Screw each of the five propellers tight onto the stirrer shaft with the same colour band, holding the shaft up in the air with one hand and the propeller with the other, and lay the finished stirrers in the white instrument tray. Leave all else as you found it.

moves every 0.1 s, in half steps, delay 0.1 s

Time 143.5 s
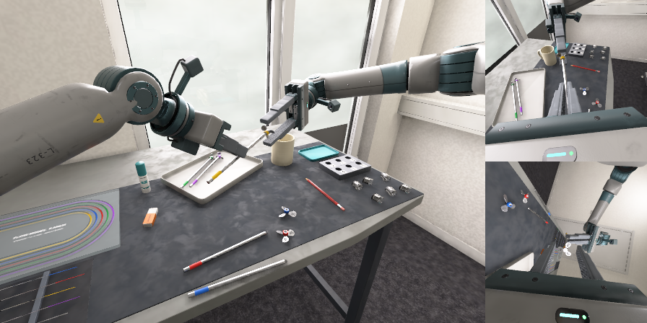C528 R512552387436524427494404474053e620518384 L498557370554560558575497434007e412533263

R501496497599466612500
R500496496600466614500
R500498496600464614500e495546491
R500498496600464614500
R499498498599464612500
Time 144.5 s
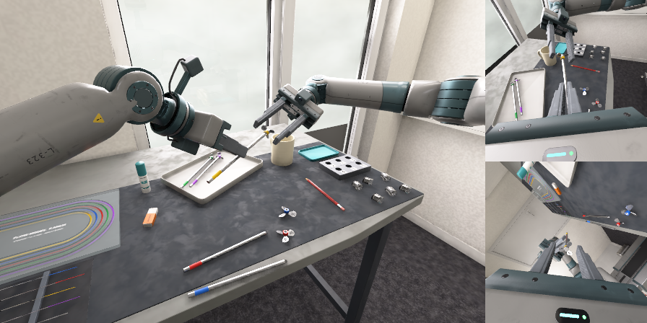C528 R512552387435522427568559457053e621535380 L498557370554560558575497434007e412533264

R500498496581472592500
R500498496552482561500
hold
hold
hold
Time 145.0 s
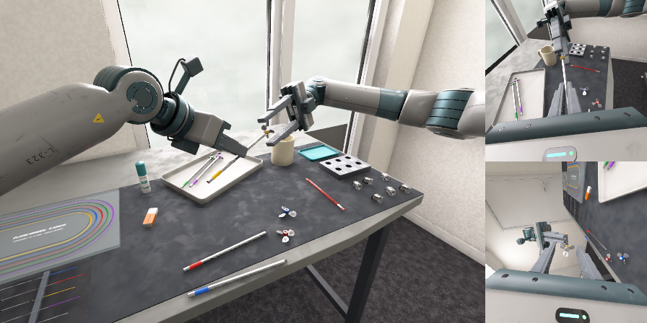C528 R512552387435521427533594498053e619541379 L498557370554560558575497434007e412533264

hold
R501496497500500500476
hold
hold
hold
hold
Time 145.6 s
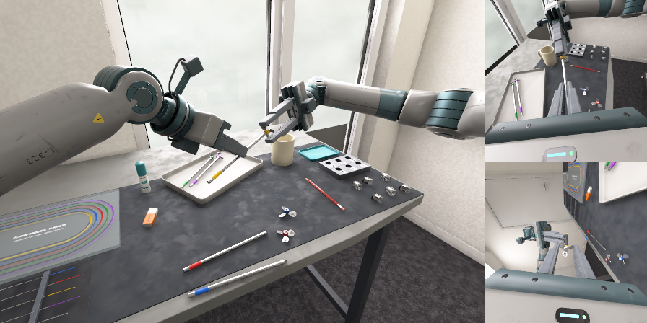C528 R512552387435521427532595498035e619541379 L498557370554560558575497434007e412533264

R498498496481506478500e496486505
R498498496451516445500
R500498496425524414500
R500498496409528397500
R500498496403530391500e498460513
R500498496401530388500
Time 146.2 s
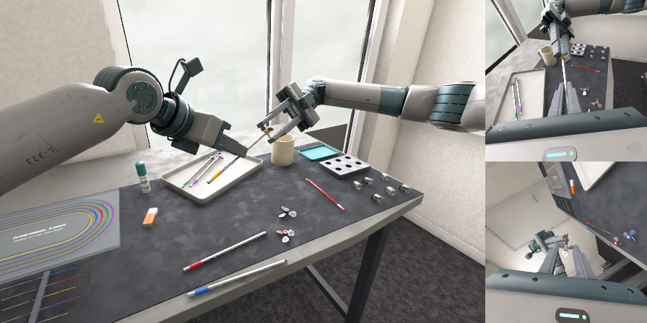C528 R512552387435521426561571466035e620537380 L498557370554560558575497434007e412533264

R501498497400530386500
R501498497400530386500
R500498496400530386500
R500498496400530386500e491458509
R500498496400530386500
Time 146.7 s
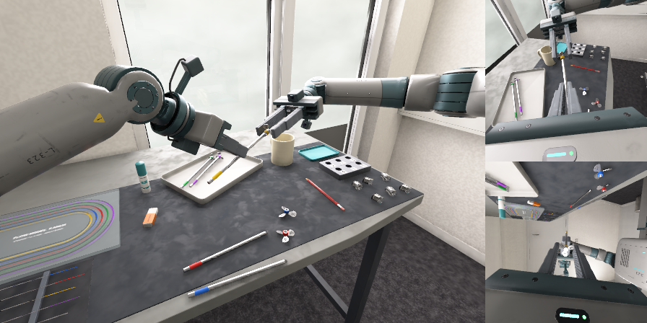C528 R512552387435520426570479432035e621530382 L498557370554561558575497434007e412533264

R500496496401530388500
R500496496401530388500
R500496496400532389500e489464509
R500496496399532387500
R500496496399532387500
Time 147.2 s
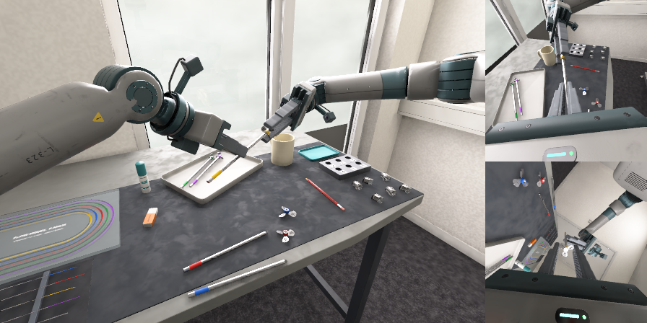C528 R512552387436521426510407465035e621522383 L498557370554560558575497433007e412533264

R500496496399532387500e484460509
R500496496399532387500
R500496496400532386500
R499496498401532388500
R501498497401532388500e474456507
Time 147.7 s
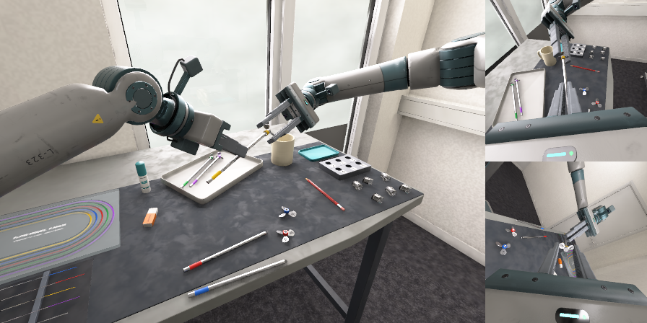C528 R512552386435520427439428534035e620513384 L498557370555560558575497433007e412534264

R501498497401530388500
R501498497399530387500
R500498496399530387500
R500498496399530387500e462458505
R502496495399528387500 L498496496501500502500
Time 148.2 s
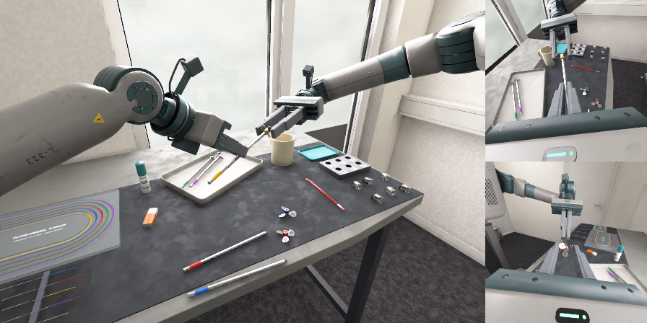C528 R512552387434520428431521569035e617505385 L498557370554560558575497434007e412533264

R502496495399528387500
R502496495399528387500
R500496496399530387500 L499498498
R500496496400530389500e450462500
R500496496418526410500
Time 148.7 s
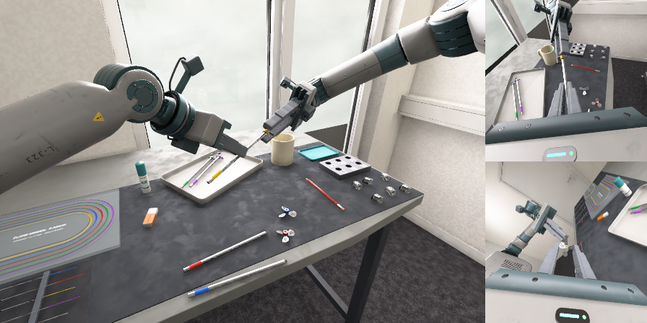C528 R512552386435521427491593535035e611496385 L498556370554561558575497434007e412533264

R500496496448516442500
hold
hold
hold
hold
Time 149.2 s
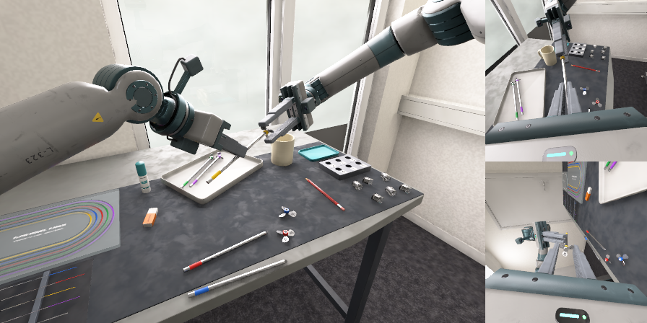C528 R512552386436522427533594499035e607491385 L498557370554561558575497434007e412533264

R501496497498500501518
hold
hold
hold
hold
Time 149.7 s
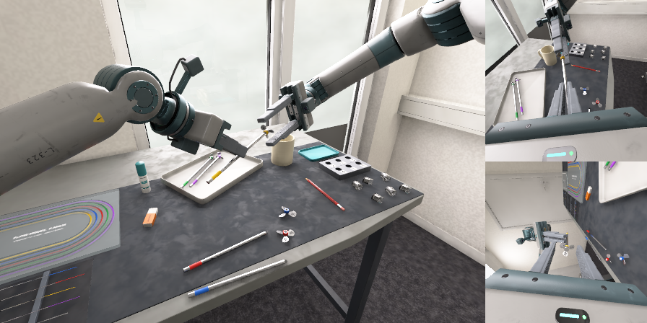C528 R512552386436521426533594498053e607491385 L498557370554561559575497434007e412533264

R498498496521494521500
R498498496549484555500
R500498496576474584500
R501500497591470603500e523546504
R501498497597468609500
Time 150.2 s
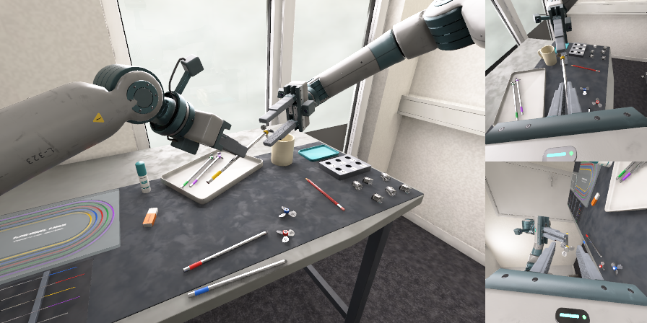C528 R512552386436521426511598518053e609494385 L498557370554561559575497434007e412533264

R501498497599468612500
R501498497600468611500e517544502
R501498497601468613500
R501498497601466613500
R501498497601466613500
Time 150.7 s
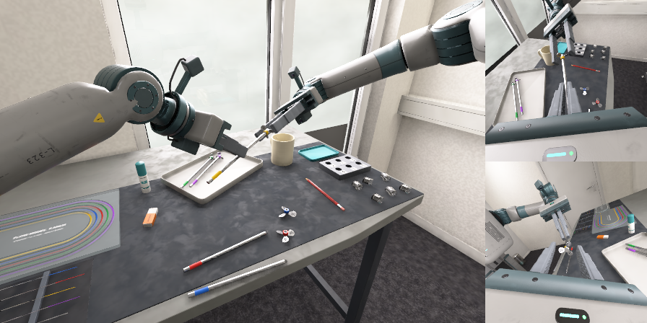C528 R512552386436522426441547565053e614502385 L498557370554561559575497434007e412533264

R501498497599466612500e509544500 Le503502501
R499498498599466612500
R499498498599466612500
R499498498600468614500
R501498497600468614500e509542495
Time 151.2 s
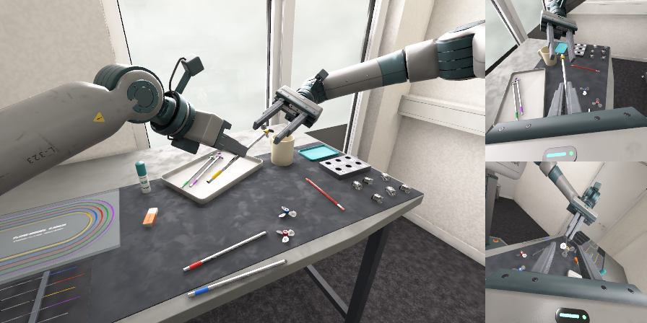C528 R512552386437522426427450547053e618510385 L498557370554561559575497434007e412533264

R501498497600468614500
R500498496601466613500
R498500496600466611500
R498498496600466611500
R499498498599466612500e499546494
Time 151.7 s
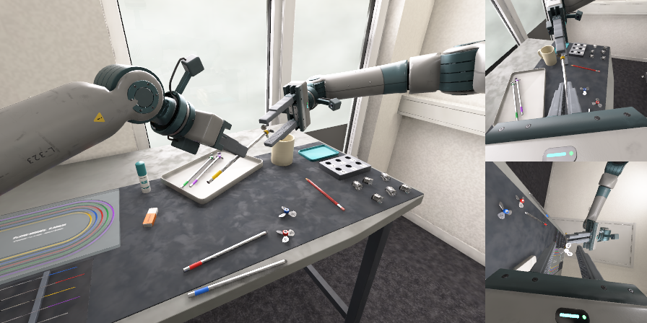C528 R512552386436523427487403481053e621518384 L498557370554561559575497434007e412533264

R501498497600466614500
R501498497600466614500e495540496
R500496496600466614500
R500496496599466612500
R500498496599466612500
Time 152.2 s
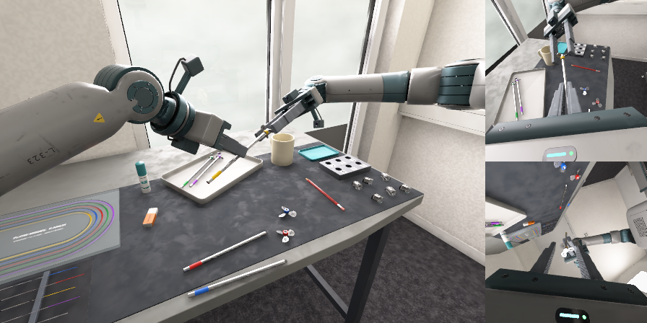C528 R512553387435522427559453434053e622527382 L498557370554561559575497434007e412533264

R499498498599466612500e486542492
R499498498600466614500
R498498496600466614500
R500498496600466614500
R500498496599468612500e484540491
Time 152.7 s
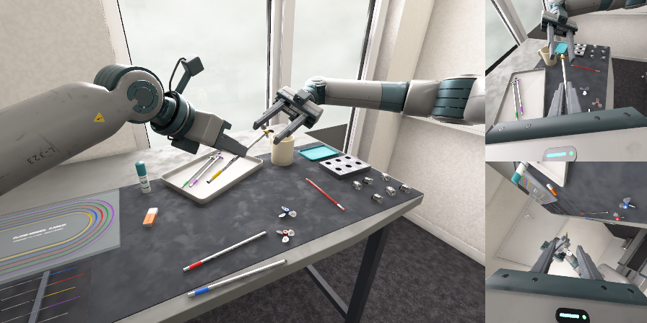C528 R512552386435521427571551452053e621535380 L498557370554561559575497434007e412533264

R501498497582474590500
R500498496552482558500
hold
hold
hold
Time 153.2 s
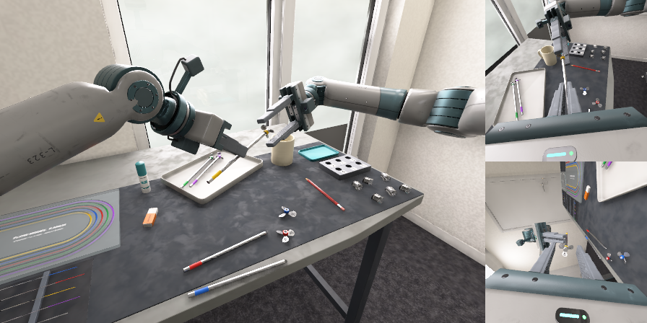C528 R512553386436521426534594497053e619540379 L498557370554561559575497434007e412533264

hold
R501498497500500500476
hold
hold
hold
